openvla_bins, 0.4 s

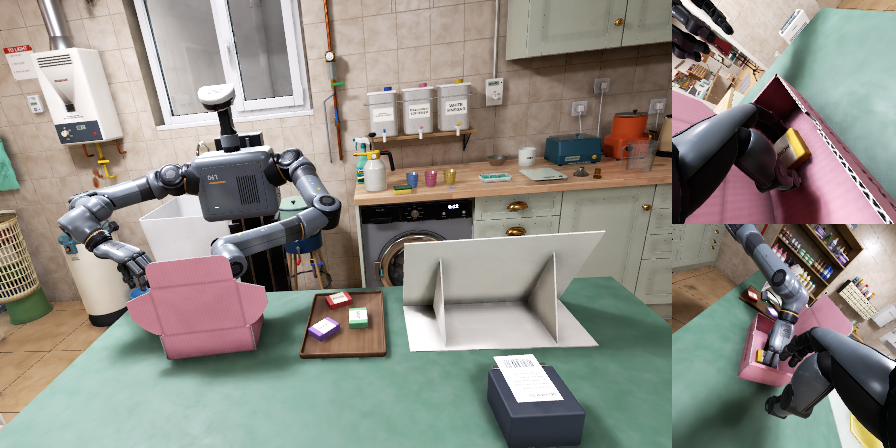R -524 157 1010, 26 92 28, 92 -14 -37, 60, tips 17 8 123, 27 85 125, 6 85 125, -16 85 121. L -353 297 1013, 12 98 18, 99 -12 0, 57, tips 17 -11 124, 27 -87 125, 6 -83 125, -13 -42 58. Base. Camera 614, -10 -93 -35

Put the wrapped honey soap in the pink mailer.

128 128 128 128 128 128 160 128 128 128 128 128 128 128 128 128 128 128 128 128 128 128 128 128 128 176 128 130 128 128 125 128 128 126 128 128 129 132 128 128 128
